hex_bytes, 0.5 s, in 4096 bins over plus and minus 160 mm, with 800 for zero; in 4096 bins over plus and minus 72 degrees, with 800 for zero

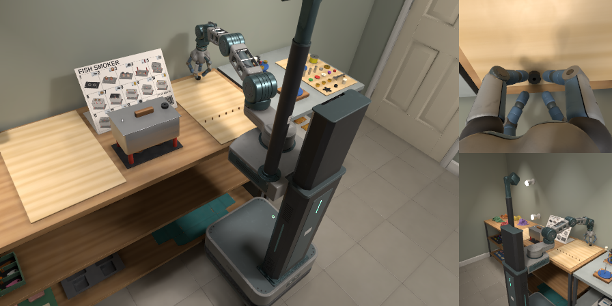R -89 1005 1731, -9 99 14, -97 -12 20, 44, tips 0 -31 158, 32 0 157, 0 32 157, -32 0 158. Base. Camera 1063, 6 68 73, 100 -9 0

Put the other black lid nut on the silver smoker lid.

7F77FD83A800800800B97800800800800800800800800800800800800800800800
